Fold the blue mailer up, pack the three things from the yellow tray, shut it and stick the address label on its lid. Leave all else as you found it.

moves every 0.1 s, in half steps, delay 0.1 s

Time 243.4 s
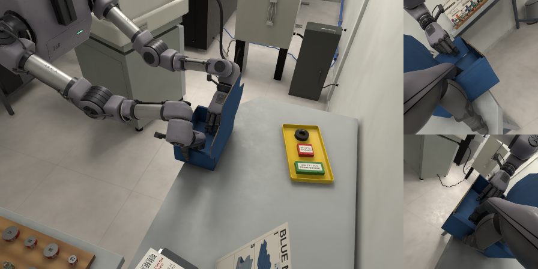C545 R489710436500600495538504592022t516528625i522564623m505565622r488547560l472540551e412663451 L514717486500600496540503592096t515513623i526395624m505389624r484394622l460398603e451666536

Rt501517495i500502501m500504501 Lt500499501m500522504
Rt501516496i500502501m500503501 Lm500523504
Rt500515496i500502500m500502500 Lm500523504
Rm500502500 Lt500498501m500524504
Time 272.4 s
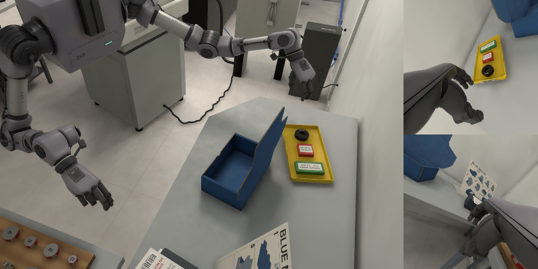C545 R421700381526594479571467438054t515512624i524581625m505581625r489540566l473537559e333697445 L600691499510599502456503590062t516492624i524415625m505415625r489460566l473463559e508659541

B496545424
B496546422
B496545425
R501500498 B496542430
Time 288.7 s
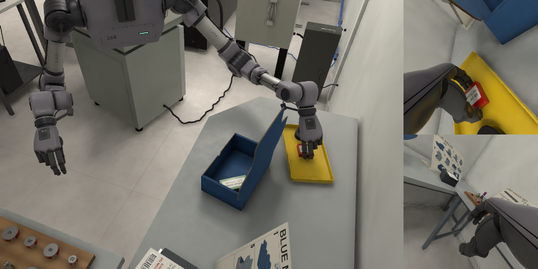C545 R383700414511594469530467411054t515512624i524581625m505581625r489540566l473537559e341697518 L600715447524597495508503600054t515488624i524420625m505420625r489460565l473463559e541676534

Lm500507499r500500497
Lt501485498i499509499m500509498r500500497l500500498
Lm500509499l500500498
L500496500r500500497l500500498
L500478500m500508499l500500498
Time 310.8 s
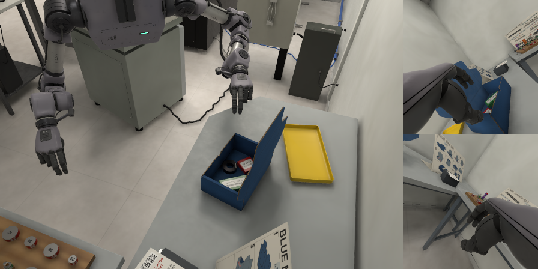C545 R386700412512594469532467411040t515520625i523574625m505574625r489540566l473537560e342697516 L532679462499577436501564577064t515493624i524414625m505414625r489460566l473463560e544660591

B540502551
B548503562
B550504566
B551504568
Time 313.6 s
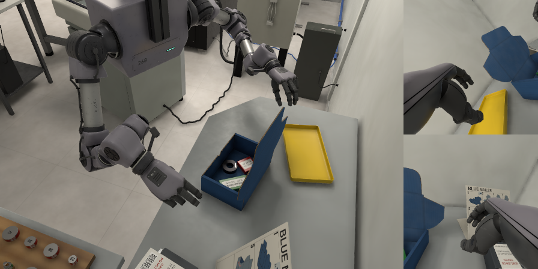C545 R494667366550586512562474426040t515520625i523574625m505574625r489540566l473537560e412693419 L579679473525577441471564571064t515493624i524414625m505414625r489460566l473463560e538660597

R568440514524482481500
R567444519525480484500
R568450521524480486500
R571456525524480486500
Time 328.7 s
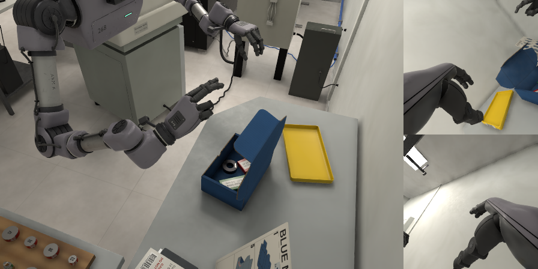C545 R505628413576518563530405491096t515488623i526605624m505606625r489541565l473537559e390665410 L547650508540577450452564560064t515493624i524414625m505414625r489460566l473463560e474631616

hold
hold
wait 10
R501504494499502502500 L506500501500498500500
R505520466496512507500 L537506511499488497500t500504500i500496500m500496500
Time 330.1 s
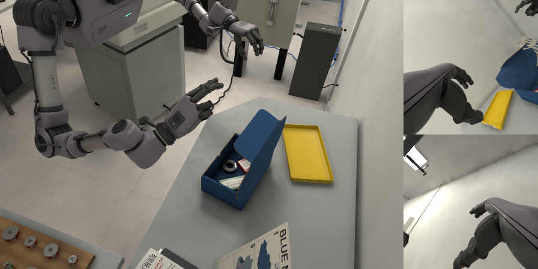C545 R504628413575518563530405491096t515488623i526605624m505606625r489541565l473537559e390665410 L547650509540577450452564560064t515493624i524414625m505414625r489460566l473463560e474631616

R509538437493524512500 L567514519498478495500t500508500i501493500m500493500
R507550424491530516500 L567528507499480497500t500510500i501490500m500490500
R505558423490532518500 L557540492499488497500t500511500i501492500m500489500
R503564428490532518500 L542548473500496496500t500511499i501491500m500489500
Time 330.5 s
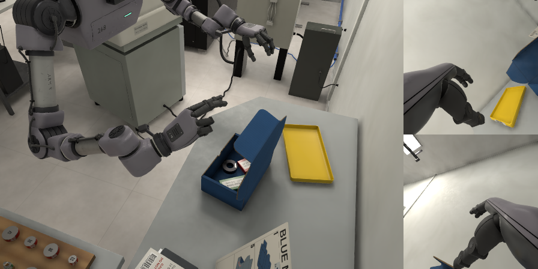C545 R506635401582527550536407490096t515488623i526605624m505606625r489541565l473537559e386663407 L559653511547575454447566554077t515499625i525407626m505407625r489460566l473463560e470646606

R501570432490532518500 L531550455501502494500t500509499i501493500m500490500
R501576436490532518500 L526550444499506493500
R499580443489532517500 L525550438499506490500t500503499i500497499
R501584448488532518500 L524554431499504490500
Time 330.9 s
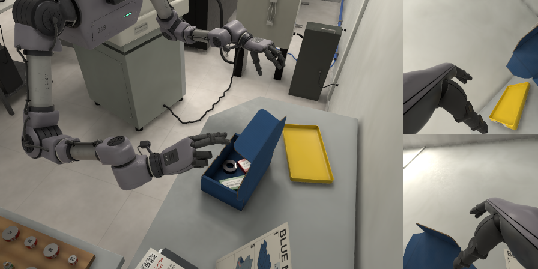C545 R507651384587541527546412487096t515488623i526605624m505606625r489541565l473537559e382663408 L567664502550573453450568554096t515511623i526397625m505394625r489460566l473463560e467664583

R503584449488532518500 L522556426497504489500
R507584454487530516500 L524556422496504491500
R513584459487528516500 L524558418494502494500
R521576466487524516500 L519552415495500497500
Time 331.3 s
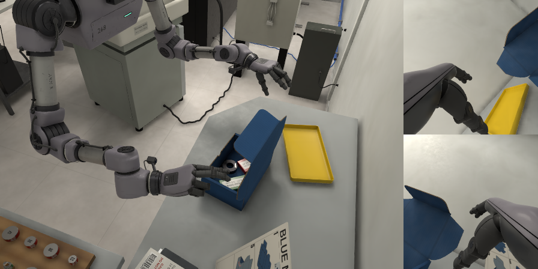C545 R507671372584553503553417483096t515488623i526605624m505606625r489541565l473537559e385667416 L572677485553568449457573553096t515512623i526397625m505394625r489460566l473463560e466672559

R525568470487522516500 L514548412495500502500
R530560475487520516500 L511542406491502504500
R533548482488514514500 L507532413491504504500
R524526490493508508500 L502516446
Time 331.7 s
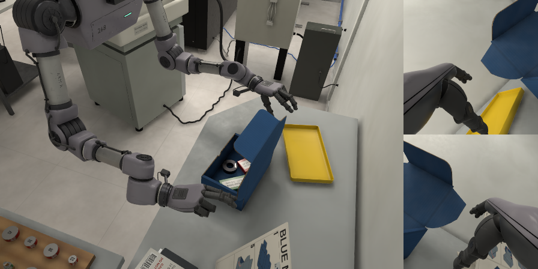C545 R512686364577562484560422482096t515488623i526605624m505606625r489541565l473537559e396670423 L576687465553565445458576549096t515512623i526397625m505394625r489460566l473463560e468672539

R508510498498504504500 L499506481
hold
R497502501
L502498501
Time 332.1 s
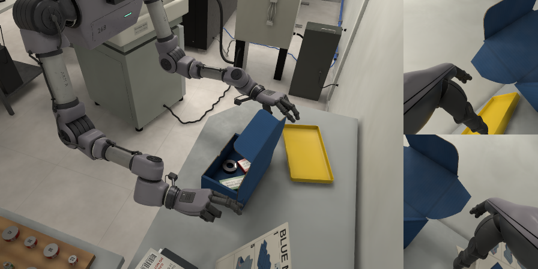C545 R515690363574564479562423482096t515488623i526605624m505606625r489541565l473537559e400670425 L576690458551564443457577548096t515512623i526397625m505394625r489460566l473463560e470672534

hold
hold
R501500498
hold
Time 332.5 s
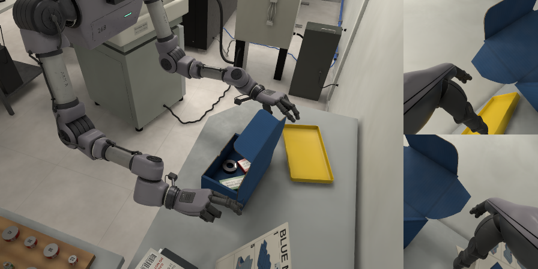C545 R515690363574564479562423482096t515488623i526605624m505606625r489541565l473537559e400670425 L576689458551564443457577548096t515512623i526396625m505394625r489460566l473463560e470672534

hold
hold
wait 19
R508500518 L487500482500502500500
R511500538 L470502468500504500500
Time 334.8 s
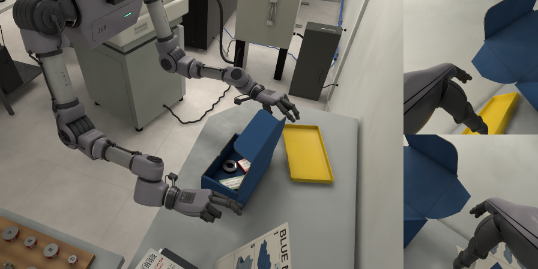C545 R515690363574564479562423482096t515488623i526605624m505606625r489541565l473537559e401670425 L576689458551564443457577548096t515512623i526396625m505394625r489460566l473463560e470672534

R491502545500498500500 L456504485499504502500
R468504546500494500500 L446504511499508502500
R462506545501484503500 L441506516504516502500i500498499
R473506549501474507500 L441506504505526503500i500497499
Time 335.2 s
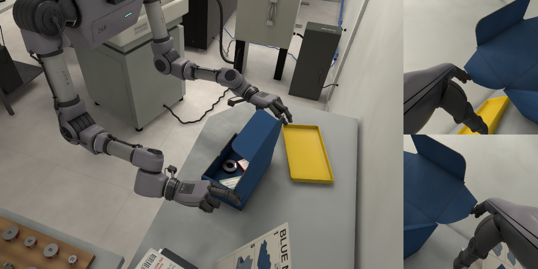C545 R513690371574564480562423483096t515488623i526605625m505606625r489541565l473537559e397672432 L567690455549564441459577549096t515512623i526397625m505394625r489460566l473463560e463673533

R488504548500468512500 L447504492509532505500i500497499
R497502544500466513500 L459502487512534507500i500497499
R504492530500466513500 L475494484512536507500
R509484516500464513500 L488484484513536505500
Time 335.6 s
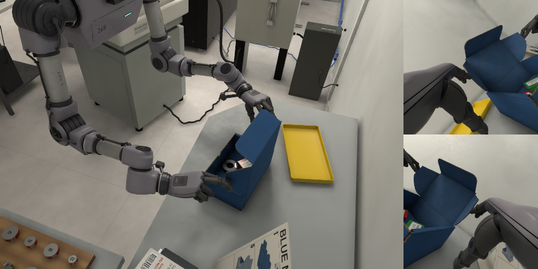C545 R509691382572569496569428496096t515488623i526606624m505606625r489541565l473537559e392672429 L555691455534569436468572561096t515512623i526394624m505394625r489460566l473463560e461674538

R512476507500464512500 L499476486511534504500
R515470501499464511500i500502499 L503472486510536503500
R528472504499468511500i500503499 L507474474510534503500i500497499
R540478510499472511500 L508478464510528503500
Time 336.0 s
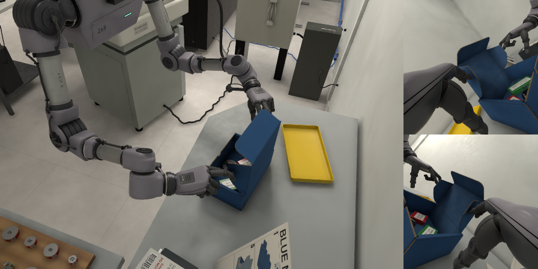C545 R511687385564576513574435516096t515488623i526603625m505606625r489541565l473537559e397669419 L553686452515575436483566574096t515512623i526395625m505394625r489460566l473463560e473671538

R529488509499484506500i501506498 L505486471508516502500
Ri501506498
hold
hold
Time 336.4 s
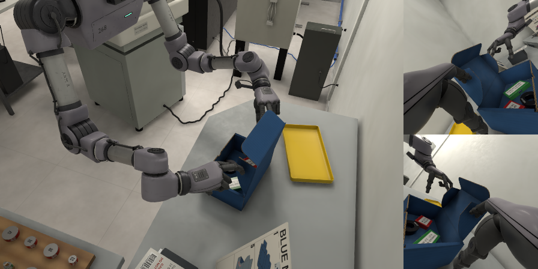C545 R516684386558579521574438526096t515488623i526605625m505606625r489541565l473537559e406666416 L554683446505579439493561579096t515512623i526394624m505394625r489460566l473463560e481668532

Ri500503499 Li500498499
hold
hold
hold
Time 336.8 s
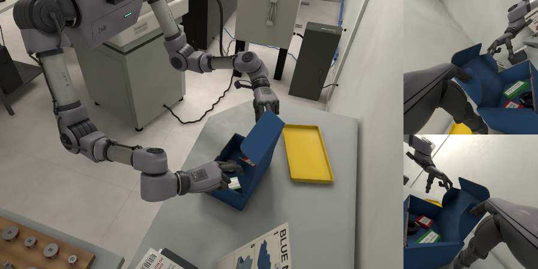C545 R516684387558579521574438525096t515488623i526606624m505606625r489541565l473537559e406666416 L554684446505579439492561579096t515512623i526395624m505394625r489460566l473463560e481668532

hold
hold
hold
hold
hold
Ri500501500 Li500496498
hold
hold
Li501495498
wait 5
R499498497501498503500t500502501i500498501 L502498501499500502500t500498501i500497499
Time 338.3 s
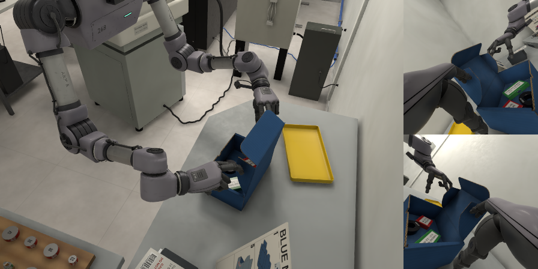C545 R516684387558579521574438525096t515488623i526606624m505606625r489541565l473537559e406666416 L554684447505579439492561579096t515512623i526395624m505394625r489460566l473463560e481668532

R493488483514498508500t500510502i499493502m500496500 L511488513500500516500t500491502i500504501m500504500
R489478466526496514500t500513502i499489502m500493500 L522478526502502530500t500488502i499508501m500507500
R494476460532496517500t500514501i499488501m500490500 L532476524501502535500t500486501i499511501m500510500
R501478460533496518500t500511500i499491499m500489500 L536480517502502538500t500489500i499510500m500511500
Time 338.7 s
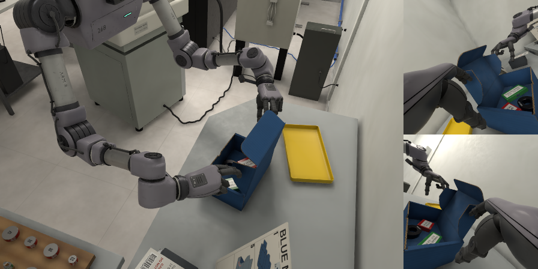C545 R514681382552579532578441519085t515498625i525597626m505601625r489541565l473537559e407663411 L556681450493579439484559579087t515502625i525402626m505399625r489460566l473463560e485666535

R508482461533496518500t500509500i499492499m500489500 L538482509502502538500t500491499i499510499m500511500
R514482458533498518500t500504500i499492500m500489500 L543482505502502538500t500496500i499510500m500511500
R525482459532498517500t500505500i500496500m500490500 L546482495500502537500t500496500i500504500m500511500
R535484465531498515500i500495500m500495500 L547484485500502537500t500496500i500504500m500505500
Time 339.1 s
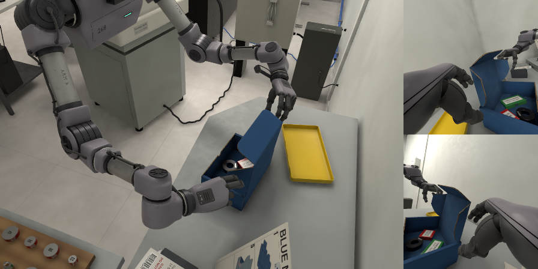C545 R516677374540574553586449506063t515508625i524586626m505587625r489541565l473537559e415655401 L564677452470575441469551580064t515493625i524414625m505413625r489460566l473463560e498659535

R558484482525498513500m500496500 L543484455501502528500t500499500i500501500m500499500
R574484506518498510500t500501500i500499500 L528484431501502519500t500495500i500504500m500501500r500500499l500500499
R566486534511500508500t500509499i500495500m500493499r500500499l500500499 L499488427502502513500t500500499i500501500r500501500l500500499
R545494554506500506500t500501500i500499500m500499500r500499501l500500501 L471492436501500507500t500499500i500501500m500502500
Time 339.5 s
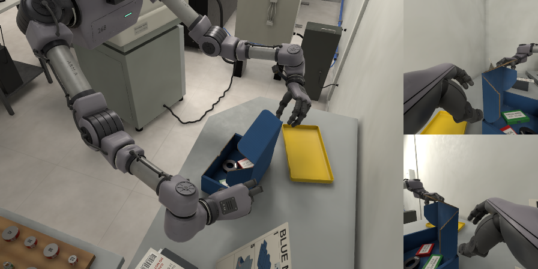C545 R529673373534567567590456499056t515511625i524583626m505582625r489541565l473537559e434640395 L571673441454567441461544581057t515489625i524417625m505416625r489460565l473463559e511645523

R524502565t500506499i500496499m500497499r500499500l500500499 L452502451t500493500i500504500m500504500r500500499l500500499
R513502564t500496500i500502500m500503500r500500501l500500501 L447504460t500499500i500501500m500501500r500500501l500500501
R497504551 L451502480t500501500r500500501
R481508540t501496500 L456506501r500500501
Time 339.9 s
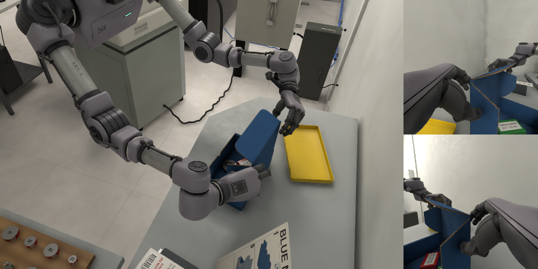C545 R534672386532566568590457499052t514514624i524580625m505580625r489540566l473537559e436645403 L561672430453566442460543581053t514487624i524419625m505419625r489460566l473463559e506648516

R465514535 L455514516
R459518533 L454518522t502500500
R460522528 L457522524t502499500
R463526526 L461528522t502499500
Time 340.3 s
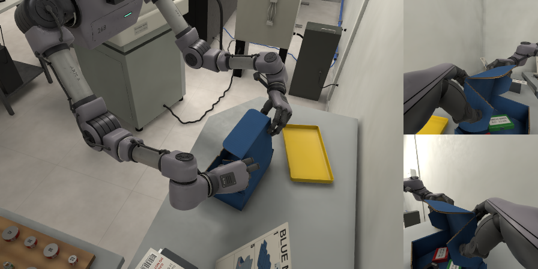C545 R526675394532567567590457499056t514510624i524582626m505582625r489540566l473537560e427655409 L552675434454566441460543581057t514489624i524417625m505418625r489460566l473463560e496657520

R464534524t502501501 L462534523
R469536519 L466536520
R480524512 L480524512t501499500i500502500
Rt501501500i500499500 L494508503i500503500
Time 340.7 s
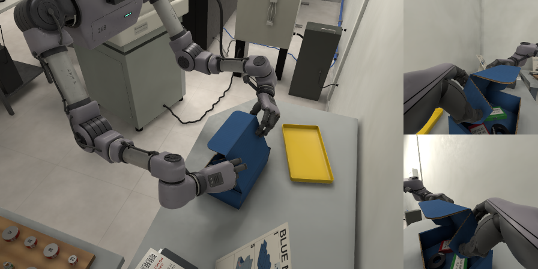C545 R519682398532566567590457499057t515511625i524583626m505582625r489540566l473537560e419661413 L544682439453566441460543581057t515489624i524416625m505418625r489460566l473463560e488663525

Rt500503500i500498500m500499500
Rt500507499i500496500m500497500r500500498l500500498 L500502500502500501500i500504500
Rr500500497
Rt500507499i500496500m500497500l500500497 Lt500498500i500505500
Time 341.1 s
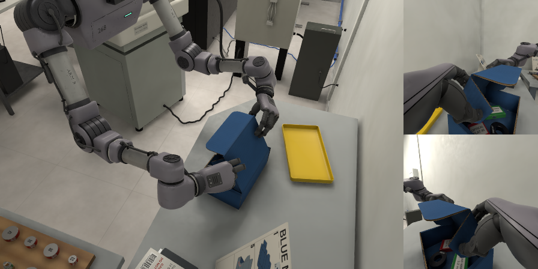C545 R519682398532566568590457499053t515513625i524583626m505580625r489540565l473537559e418662413 L544682439453566442460543581057t516489624i524416625m505418625r489460566l473463560e488663525

Rt500506500i500495500m500497500r500500497
Ri500495500r500500497l500500498
R498502504t501503500l500500498 Li500505500
Rt501501500r500501498l500501498
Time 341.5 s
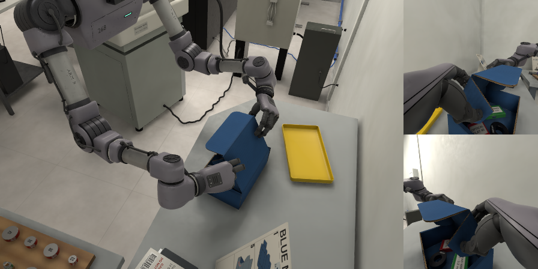C545 R519682398532566568590457499048t515516624i524581626m505577625r489540561l473537556e418662413 L544682439453566442460543581056t515489624i524417625m505418625r489460566l473463560e488663525

R498502504r500501500l500501499 Li500505500
Rt501500500i500497500m500501500r500500501l500501501
Rt501500500r500500502
Rt501500500r500499502l500500502 Lt500497501
R492506507t501500500r500500502 L490504506
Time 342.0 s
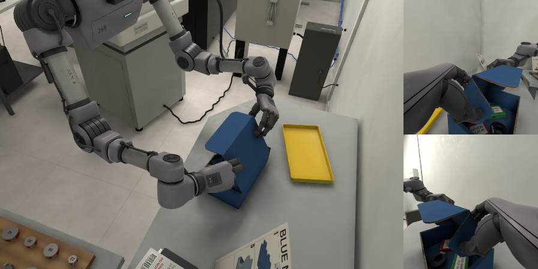C545 R519682399532566568590457499049t515515624i524581626m505578625r489541562l473539556e418662414 L544682439453566442460543581056t515489624i524418626m505418625r489460566l473463560e488663525

R478514515i500498500l500499502 L477512517i500504499
R467524518t501500500r500500502 L469524524
R467530514 L471530523
R467526507 L477526526t501498499
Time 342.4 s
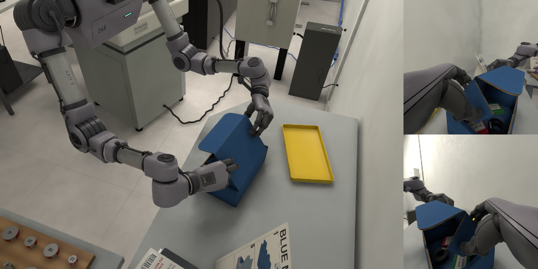C545 R514686401532566568590457499050t515514624i524580626m505579625r489541564l473538558e414664415 L540685442453566442460543581054t515488625i524419625m505418625r489460566l473463560e484666528

R460518499 L483518536
R458518498 L485518540t501499499i500502500
R466526500l500500501 L485526531
R480524503t500497500i500502500m500502500r500500502 L488524518t500502500i500501501
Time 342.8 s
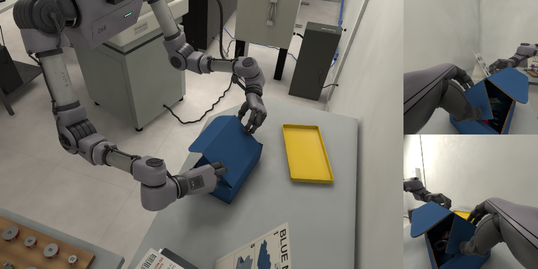C545 R506690401533566567590457499050t515515624i523579626m505581625r489540565l473538558e405666416 L536690449453566442460543581053t515486624i524420625m505417625r489460566l473463560e480669535

R490512501l500500501 Lm500502500
R498492495l500500501 L505492503i500498500
R506466485 L516466504i500498500m500504499
R504446472m500498500 L524448511m500504499
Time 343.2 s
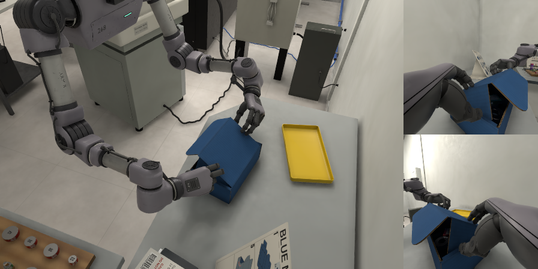C545 R504691401532566568590457499055t515512624i524581626m505583625r489540566l473538559e403666415 L536690451453566442460543581055t515488624i524420625m505416626r489460566l473463560e479669537

R492442464m500499500 L529442523
R481446460 L526446535m500501500
R474452461 L525450541m500499501
R478464470 L520464534
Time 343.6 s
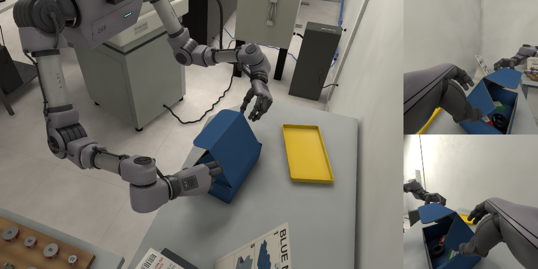C545 R502678393532567567590457499055t515512624i524581626m505582625r489540566l473538560e401663408 L542678457453567442460543581054t515488624i524418626m505420625r489460566l473463560e484667542

R490484485 L509484516m500499500
R497496496
hold
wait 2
R487472527496498503500 L500498491499506490500t500504500i500497500m500497500
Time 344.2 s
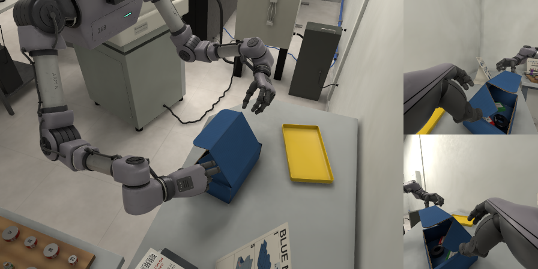C545 R500675390532566568590457499055t515512624i524581626m505582625r489540566l473538560e398661403 L544675460453566442460543581054t515488624i524418626m505418625r489460566l473463560e488666546

R473446558491496504500 L501496482499514481500t500507500i501493500m500493500
R468452579489498503500 L503502474501520478500t500510500i501490500m500490500
R472468589490502497500 L505508466503522474500t500511500i501489500m500489500
R478486595494506490500 L505512462505522473500t500512500i501489500m500489500
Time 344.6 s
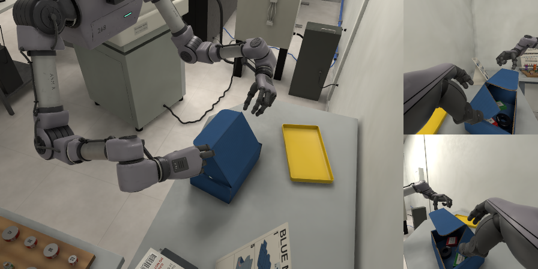C545 R495667400530571564591459502055t515512624i524581626m505582625r489540566l473538560e391663407 L544675457456571446473547584067t515494624i524412626m505412625r489460566l473463560e490665541

R479500600494510485500 L500516454507524474500t500511500i501491500m500489500
R485514599496514482500 L492518452506522476500t500511499i501491499m500489500
R488524596498518478500 L486520454504520480500i501493499m500492500
R491534584499520481500 L480522462502516483500
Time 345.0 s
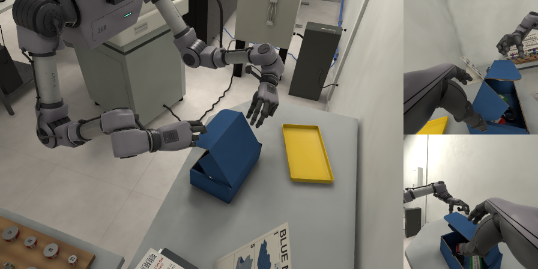C545 R491666422542570557587450497055t515512624i524581626m505582625r489540566l473538560e383672430 L544679447462581456497547588095t515508624i526399625m505398625r489460566l473463560e493661527

R492542569499520486500 L473522469501512485500
R493546542 L471526491
R492548519498502499500 L468526508
R500542500 L471526516500500500500
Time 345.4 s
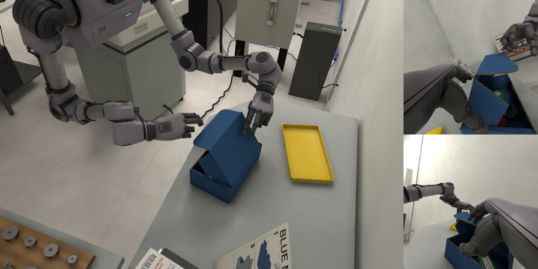C545 R490673436556565551580441487055t515512624i524581626m505582625r489540566l473538560e380673460 L540683442466585460510546589096t515512623i526396625m505394625r489460566l473463560e490661520

R508536493500500500500 L475524516
R516536488497504496500 L479522514
R517536489494508494500 L486514508
R513542493490510492500 L490510506
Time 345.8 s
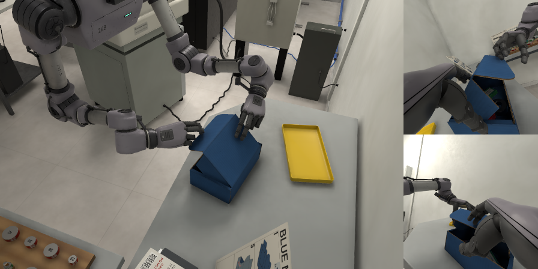C545 R491683435558565549579440487055t515512624i524581626m505582625r489540566l473538560e379673460 L533689445467585460509545589096t515512623i526395625m505394625r489460566l473463560e484665523

R510544499488512489500 L495508504
R511546497488516489500m500501500 L496506503i500499500
R515544494489518487500 L496506503
R517538493490516490500 L496506503i500498499
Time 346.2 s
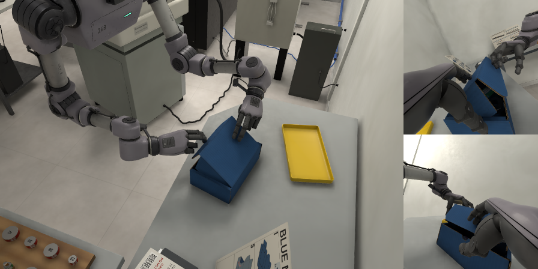C545 R495693434567564538573433485055t515512624i524581626m505582625r489540566l473538560e379673463 L532691446466585460509545589096t515512623i526395625m505394625r489460566l473463560e483665524

R513534493493512492500 L493512505
R503530499496506495500 L486526508
R494528503m500501501 L481536510i500502501
R494516503m500502501 L485526507
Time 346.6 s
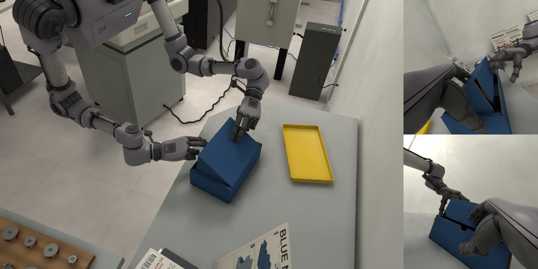C545 R497700433574561528566427483054t515512624i524581626m505581625r489540566l473538560e379673464 L530694447466585460509546589096t515512623i526391623m505393625r489460566l473463560e481666525

Rm500504501 L492514502i499505502
Li499506502m500503501
R501498498m500505500
R498496499m500506500 Li499506502m500503501
